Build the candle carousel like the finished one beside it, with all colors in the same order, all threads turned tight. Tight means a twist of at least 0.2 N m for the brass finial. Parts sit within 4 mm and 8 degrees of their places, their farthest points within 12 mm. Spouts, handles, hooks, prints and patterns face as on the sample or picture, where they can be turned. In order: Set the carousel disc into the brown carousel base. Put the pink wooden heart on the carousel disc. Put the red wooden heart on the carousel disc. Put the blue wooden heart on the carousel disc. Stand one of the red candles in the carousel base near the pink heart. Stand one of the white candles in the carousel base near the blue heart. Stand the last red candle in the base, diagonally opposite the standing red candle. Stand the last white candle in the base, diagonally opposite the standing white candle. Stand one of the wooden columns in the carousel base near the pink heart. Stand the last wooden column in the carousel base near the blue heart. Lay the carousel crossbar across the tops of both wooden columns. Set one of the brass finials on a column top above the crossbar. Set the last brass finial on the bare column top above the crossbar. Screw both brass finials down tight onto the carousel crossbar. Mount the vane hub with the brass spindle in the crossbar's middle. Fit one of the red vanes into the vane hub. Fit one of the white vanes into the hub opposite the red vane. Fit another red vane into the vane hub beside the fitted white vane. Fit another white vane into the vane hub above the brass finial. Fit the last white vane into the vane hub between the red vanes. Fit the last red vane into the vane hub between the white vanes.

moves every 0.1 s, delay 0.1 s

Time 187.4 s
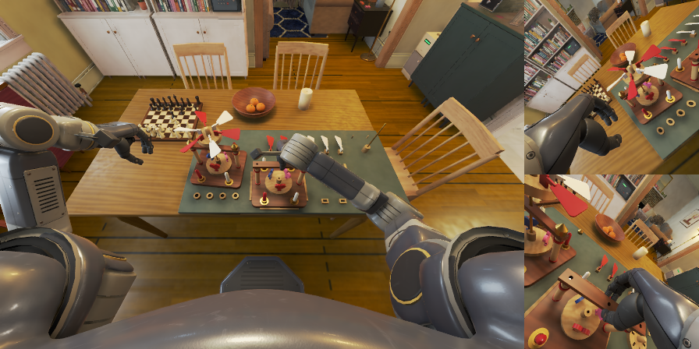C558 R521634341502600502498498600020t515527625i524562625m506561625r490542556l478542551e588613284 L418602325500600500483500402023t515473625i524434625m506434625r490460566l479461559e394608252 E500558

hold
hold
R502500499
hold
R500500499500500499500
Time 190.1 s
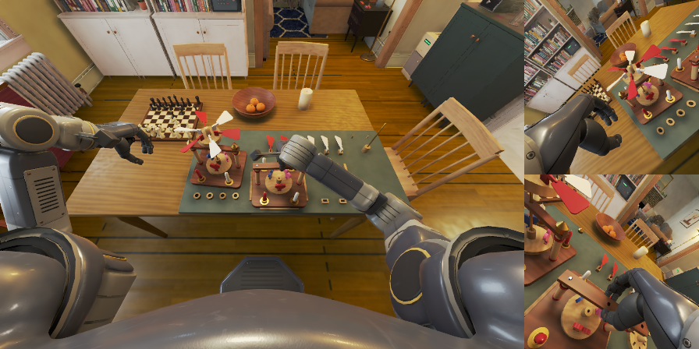C558 R521635341503600502498498600020t516527625i524562626m506561625r490542556l478542551e588614284 L418602325500600500483500402023t515473625i524434625m506434625r490460566l479461559e394608253 E500558

hold
R501500499
hold
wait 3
R502499499
R503500499501500501500
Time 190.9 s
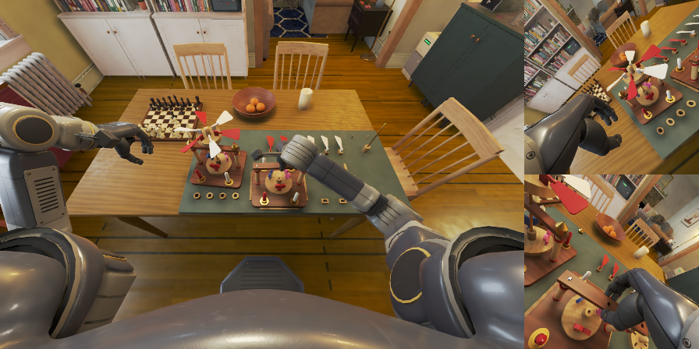C558 R521635341501600502498498600020t516527625i524562625m506561625r490542556l478542551e588614283 L418602325500600500483500402023t515473625i524434625m506434625r490460566l479461559e394608253 E500558

R501500499
R499499499
R500499500
R502500501
R502500499
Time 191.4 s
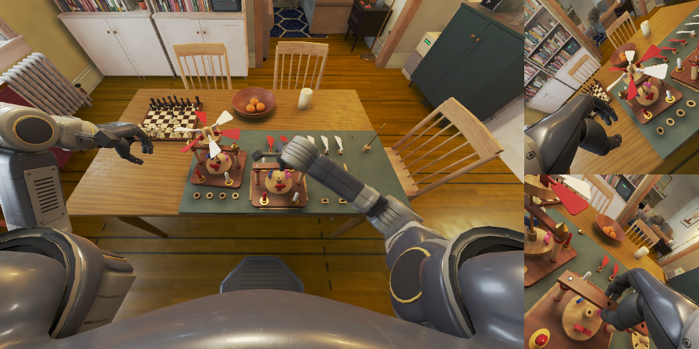C558 R521635341501600502498498600020t516527625i524562625m506561625r490542556l478542551e588615283 L418602325500600500483500402023t515473625i524434625m506434625r490460566l479461559e394608253 E500558

R502500497e502498500
R502500498500500501500
R502501500500500502500
hold
R501500499
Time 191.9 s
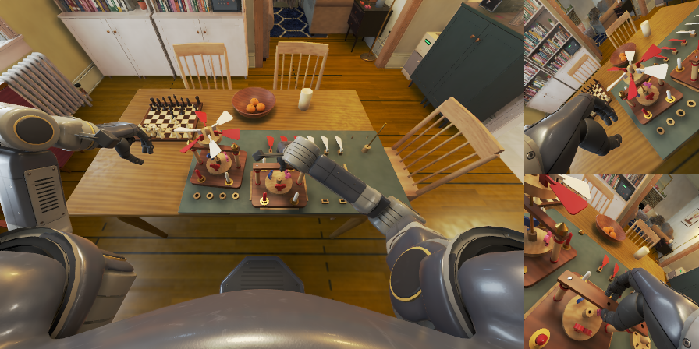C558 R522636341499600502498498600020t516527625i524562625m506561625r490542556l478542551e589615281 L418602325500600500483500402023t515473625i524434625m506434625r490460566l479461559e394608252 E500558

hold
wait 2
R501501499
R501503499
R501505499
hold
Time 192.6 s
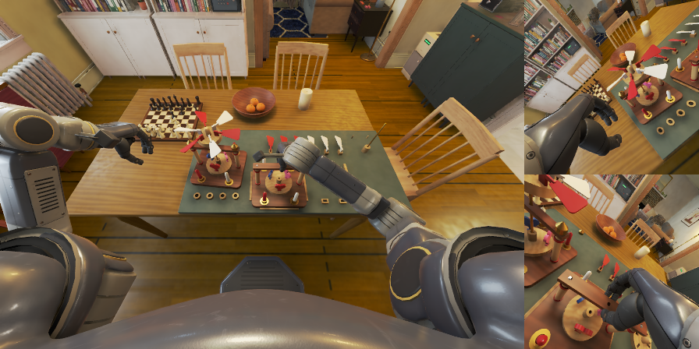C558 R522637341499600502498498600020t516527625i524562625m506561625r490542556l478542551e589615281 L418602325500600500483500402023t515473625i524434625m506434625r490460566l479461559e394608252 E500558

R501501499
hold
hold
Rt500506499i500498500m500497499
Rt500499500i500499500m500499500
